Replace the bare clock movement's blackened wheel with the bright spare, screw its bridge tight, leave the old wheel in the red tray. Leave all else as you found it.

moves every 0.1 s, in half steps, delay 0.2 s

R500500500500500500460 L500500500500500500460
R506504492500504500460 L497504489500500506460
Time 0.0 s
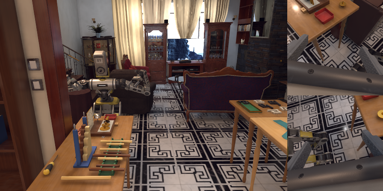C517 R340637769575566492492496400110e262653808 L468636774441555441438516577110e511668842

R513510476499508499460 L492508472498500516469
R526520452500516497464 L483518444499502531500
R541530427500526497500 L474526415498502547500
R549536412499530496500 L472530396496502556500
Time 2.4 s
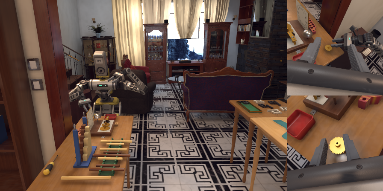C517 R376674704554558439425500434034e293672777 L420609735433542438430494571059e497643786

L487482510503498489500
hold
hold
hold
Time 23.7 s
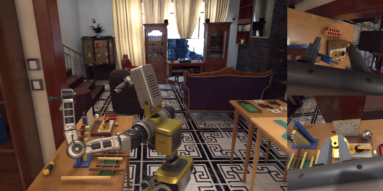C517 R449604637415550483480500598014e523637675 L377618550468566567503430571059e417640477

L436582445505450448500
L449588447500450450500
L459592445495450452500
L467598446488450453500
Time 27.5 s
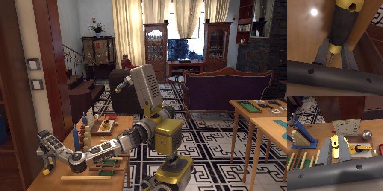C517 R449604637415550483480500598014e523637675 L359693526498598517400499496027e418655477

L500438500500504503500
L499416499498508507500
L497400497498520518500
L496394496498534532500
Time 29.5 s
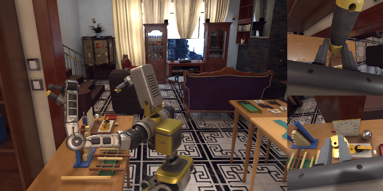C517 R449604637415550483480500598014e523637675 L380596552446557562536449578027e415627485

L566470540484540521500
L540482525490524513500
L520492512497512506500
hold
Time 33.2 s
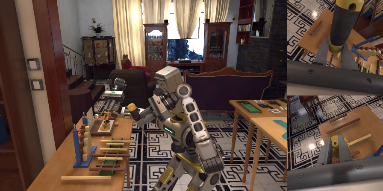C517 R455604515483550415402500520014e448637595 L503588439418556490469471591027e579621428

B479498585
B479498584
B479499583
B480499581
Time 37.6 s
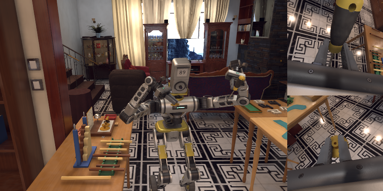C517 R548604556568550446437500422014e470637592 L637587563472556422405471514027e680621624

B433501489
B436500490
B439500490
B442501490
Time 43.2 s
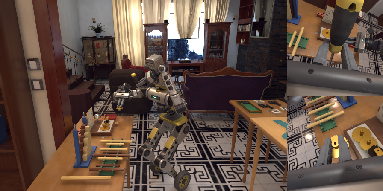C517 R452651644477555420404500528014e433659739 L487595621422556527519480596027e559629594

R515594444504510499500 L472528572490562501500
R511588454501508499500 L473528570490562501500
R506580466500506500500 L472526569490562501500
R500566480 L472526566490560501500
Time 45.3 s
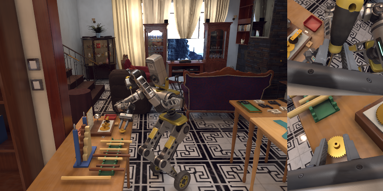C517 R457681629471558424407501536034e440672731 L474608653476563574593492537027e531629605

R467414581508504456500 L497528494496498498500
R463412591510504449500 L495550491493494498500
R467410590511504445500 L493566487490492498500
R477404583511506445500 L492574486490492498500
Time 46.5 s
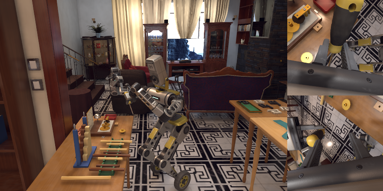C517 R456617669529577443454563563058e432629742 L471638647471574561587495548027e539646599

R521492466511504495500e516462473
R509496483e509480492 L499498501
R503498494
hold
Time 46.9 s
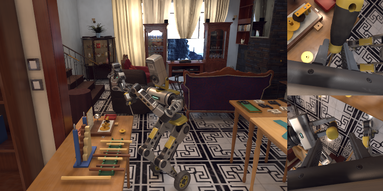C517 R462613660532582452462557573058e436621735 L471639647470574560587495549027e539646599

hold
R504510493
R509524483
R516544473
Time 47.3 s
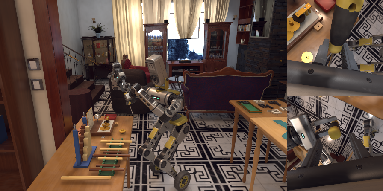C517 R463614659532582452462557573058e436621735 L471639647470574560587495549027e539646599

R521556466501502499500
R522558465
R520550469500500500500
R515538478
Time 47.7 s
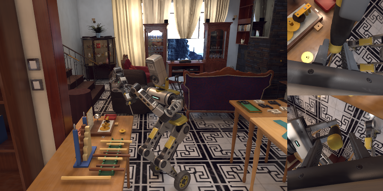C517 R467625653532582452463557573058e435626732 L471639647470574560587495549027e539646599

R509526486
R504512493
hold
hold
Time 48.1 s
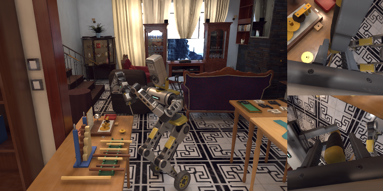C517 R469631649532582452463557573058e435629731 L471639647470574560587495549027e539646599

R500500500500500500460
R500500500500500500460
R501500501500500500460
R501500501500500500490
R500500500500500500490
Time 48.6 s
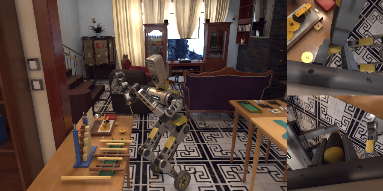C517 R469631649531582452463557573029e435629731 L471639647470574560587495549027e539646599

R500500500500500500490
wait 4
L500500500500500500533
hold
hold
hold
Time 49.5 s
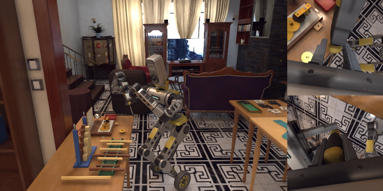C517 R469631649531582452463557573029e435629731 L471639647470574560587495549060e539646599

L503492494
L507480485
L513464471
L521450455500496500500
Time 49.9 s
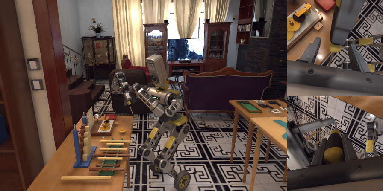C517 R469631649531582452463557573029e435629731 L472637646471574560587495549060e539644599

R496498504503506500500 L521460458503484503500
R488498511507516499500 L515492475503468509500
R476496521513534496500 L503530492503452511500
R461494532520554492500 L494556508504440513500
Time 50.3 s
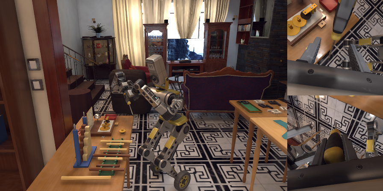C517 R468631650529583452467555577029e435629732 L475630638461572557580497559060e546642596

R453494537524566491500 L481564524504438513466
R445492536527570491500 L468558536505444511500
R441492531528572492500 L454548547504454510500
R440494527527572491500e511460509 L441540557503464509500
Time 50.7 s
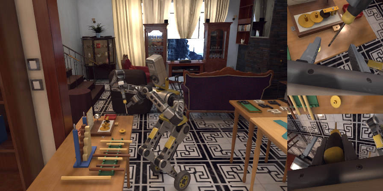C517 R458630657513590458511541591029e435622737 L471642642433566535547501588030e557650593

R439496523527572491500e517450509 L432534562504468507500
R433498520527572491500e524438508 L429532562504468507500
R430498517527572491500e532432502 L432532559501470507500
R425498517527572491500e536442485 L434530555501470507500
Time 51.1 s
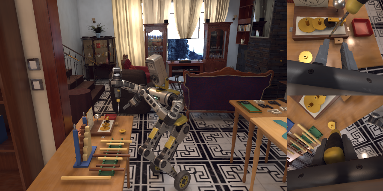C517 R444629663501597475561520577029e439611739 L457651655423561517522501597026e542651598

R423502515526568492500e536454471 L445524547503474506500
R425508514524562493500e535466458 L461518532503482503500
R440516510518550496500e523482461 L478510515501490501500
R463528505511530497500e505502479 L491504505
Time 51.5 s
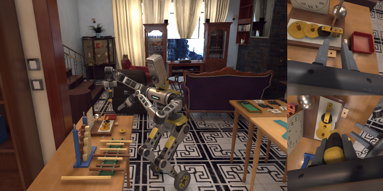C517 R427630666499600495592503538029e446601733 L445656666418558504504500600026e527652608

R483532502504512499500e494510497
R494526500e491508505
R500514500
R500506500
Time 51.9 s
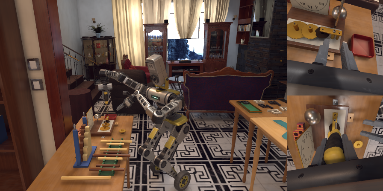C517 R422635667500600500597500525029e446602731 L444657666418558502503500600026e526652609

hold
hold
hold
R500504503501500501500
R500510503501500504500
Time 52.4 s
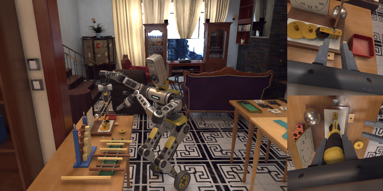C517 R422636667500600500597500525029e446602732 L444657666418558502503500600026e526652609

R500516503
R501518501500492500500
R500514500500450500500
R500504500500406500500
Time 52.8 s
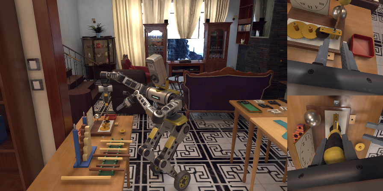C517 R422640667498600500596501527029e445603733 L444657666418558502503500600026e526652609

R500504500501388499500
R500504500501384499500 L500500500
R500504500501382499500
R500504500501382499500
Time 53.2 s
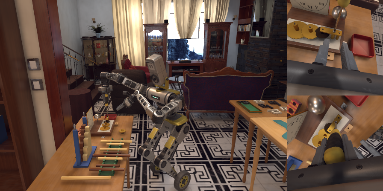C517 R422640667498600499550502587029e443605734 L444657666418558502503500600026e526652609

R500502500500382500500
R501502501500384500500
R501502501501384499500
R500502500501384499500
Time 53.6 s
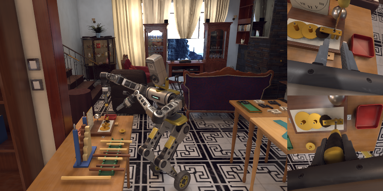C517 R422640667499600498464501593029e441608733 L444657666418558502503500600026e526652609

R500502500501382499500e504498496
R500502503500382500500
R500502503500384500500e500500497
R499502501501384499500e506492497
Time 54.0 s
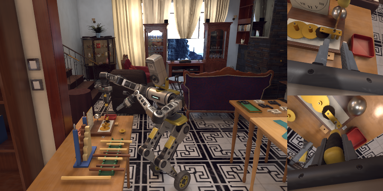C517 R422640667501600499405501530029e441609733 L444657666418558502503500600026e526652609

R500502500503384500500
R501502501501384501500
R500502503500384500500e504494499
R499502501501384499500
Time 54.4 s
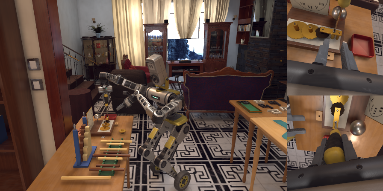C517 R422640667501600500416501446029e442609732 L444657666418558502503500600026e526652609

R500502500501382501500
R500502500501382501500e503494500
R499502501500384500500
R499502501500392500500
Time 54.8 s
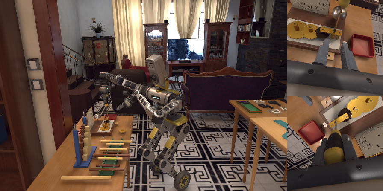C517 R422640667501600501489501401029e442608732 L444656666418558502503500600026e526652609

R500502500501432499500
hold
R500502500501496501500
hold
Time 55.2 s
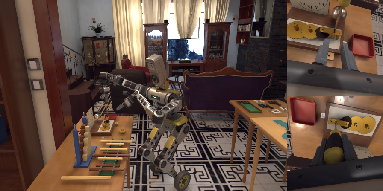C517 R422640667500600501540501408029e442609732 L444657666418558502503500600026e526652609

hold
R500494500501508499500e509488497
R500488500500520500500e513480499
R503488500501556501500e513478499
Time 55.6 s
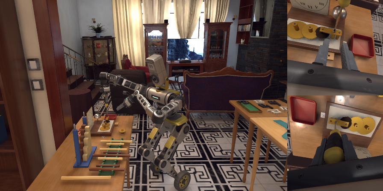C517 R422640667501600502538501408029e442608732 L444657666418558502503500600026e526652609

R500494500501594501500e510482499
R500496500500612500500
R500498500500614500500
R500498500500614500500
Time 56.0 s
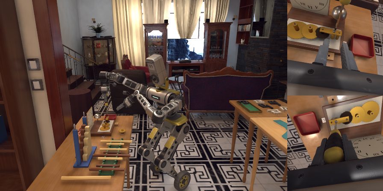C517 R422638667501600502478502402029e445604731 L444657666418558502503500600026e526652609

R501500499500614500500
R500500500500616500500e510484504
R501500499499616501500
R501498499501614501500
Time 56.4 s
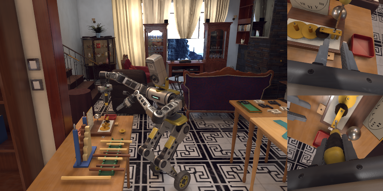C517 R422638667502600500411502454029e446602732 L444657666418558503503500600026e526652609

R500498500500614500500
R499500499500616500500
R499500501500616500500
R500500500500616500500
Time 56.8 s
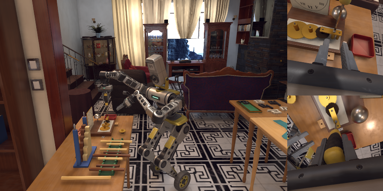C517 R422638667501600499408501539029e448599733 L444657666418558502503500600026e526652609

R500498500500616500500
R500498500500614500500
R500500500501614501500
R500500500501616499500e519482493
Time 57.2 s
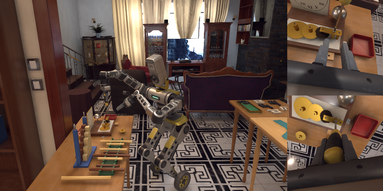C517 R422638667500600498471502596029e450597733 L444657666418558502503500600026e526652609

R500498500500616500500
R500498500500614500500e501498499
R500500500500614500500
R499504501500616500500e494506497
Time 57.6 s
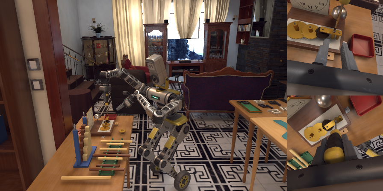C517 R422638667499600499555501584029e452594733 L444656666418558502503500600026e526652609

R501502501500608500500
R499508501501566499500
R500512500500514500500
R500510500500454500500
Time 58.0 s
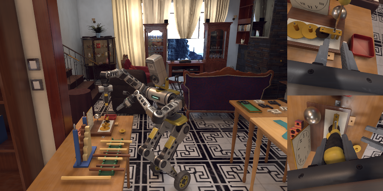C517 R422639667499600500596501527029e452594732 L444657666418558502503500600026e526652609

R500502500500408500500
R500502500500388500500
R500502500500384500500
R500502500500384500500
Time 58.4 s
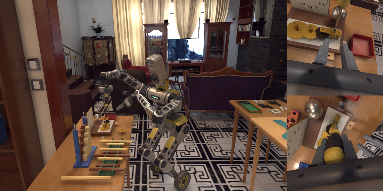C517 R422640667498600500567501574029e449597733 L444657666418558502503500600026e526652609

R500502500500384497500e493508501
R500502500500384497500
R501502499500384500500
R503502500500384500500
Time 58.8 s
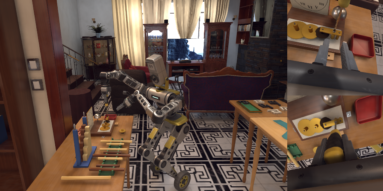C517 R422640667499600499485501599029e447599734 L444657666418558502503500600026e526652609

R501502501500384497500
R500502500500382497500e494514500
R501502501501382499500
R501502501500384500500
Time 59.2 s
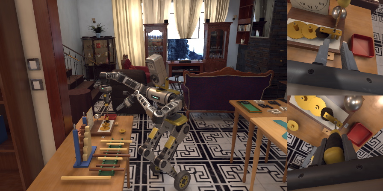C517 R422640667501600499414501551029e445602734 L444657666418558502503500600026e526652609

R500502503501384499500
R499502501501384499500
R500502500501384499500
R501502501501384499500e497508494
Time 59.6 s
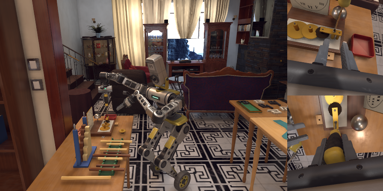C517 R422640667501600500406501465029e443606733 L444657666418558502503500600026e526652609

R501502501500384500500
R500502503500384500500
R499502501501382499500
R499502501501382499500e500502497
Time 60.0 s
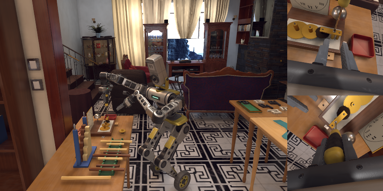C517 R423640667500600501467501406029e442608732 L444657666418558502503500600026e526652609

R500500500501392499500e506492500
R500494500500440500500
R500488500501496501500
R500488500501552501500
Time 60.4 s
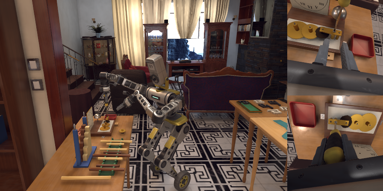C517 R422639667500600501537501407029e443607732 L444657666418558503503500600026e526652609

R501494499500594500500
R500498500500612500500
R500498500500614500500e508486503
R501498499500614500500
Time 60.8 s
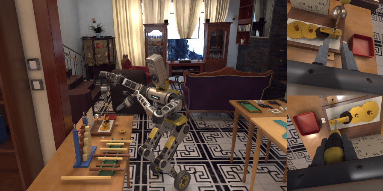C517 R422638667501600502478502402029e444606731 L444657666418558502503500600026e526652609

R501498499500616500500
R500500500500616500500
R500500500500614500500
R500500500500614500500e510484504
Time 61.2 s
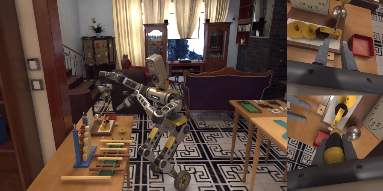C517 R422638667502600501411502454029e445603732 L444657666418558502503500600026e526652609

R500498500500616500500
R500498500501616501500
R500500500501614501500
R500500500500614500500
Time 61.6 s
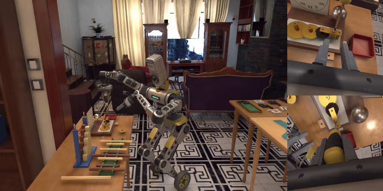C517 R422638667501600499408501539029e447600733 L444657666418558502503500600026e526652609

R500498500500616500500
R500498500500616500500
R499500499500616500500
R500500500500614500500
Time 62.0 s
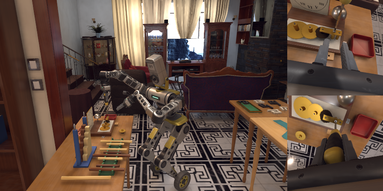C517 R422638667500600499471501596029e449598733 L444657666418558502503500600026e526652609

R500500500501614501500
R500500500501616501500
R500498500500616500500
R499500501500614500500e503498497
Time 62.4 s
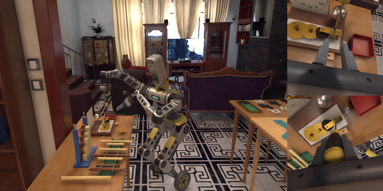C517 R422638667498600500555501584029e452595732 L444657666418558502503500600026e526652609

R499502501500606500500
R499502501500568500500e497504500
R501500499500524500500
R500500500
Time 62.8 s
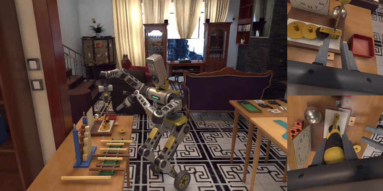C517 R422638667498600501596502527029e452594732 L444657666418558502503500600026e526652609

hold
hold
R500506500
R501512501500492500500
R500510500500452500500
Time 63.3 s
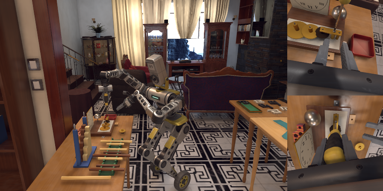C517 R422638667498600501597501525029e452595732 L444657666418558502503500600026e526652609

R500504500499408499500
R500502500499388499500
R500502500500384500500
R501502499500384500500
